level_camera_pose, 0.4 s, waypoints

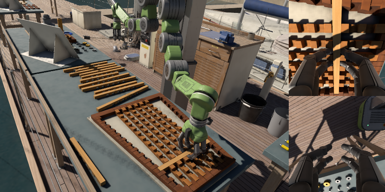R -206 547 1834, 0 100 0, 28 0 -96, 23, tips 18 -19 146, 18 19 146, -18 19 146, -18 -19 146. L 225 605 582, 0 100 0, 57 0 -82, 14, tips 19 14 146, 18 -16 146, -18 -15 146, -18 15 146. Base. Camera 633, 4 52 85, 100 -7 0
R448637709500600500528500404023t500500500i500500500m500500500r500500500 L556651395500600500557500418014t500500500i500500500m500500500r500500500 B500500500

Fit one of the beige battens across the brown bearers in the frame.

R448637708500600500528500404023t500500501 L553645397500600500557500418019t500502500i500498500m500498500r500502500
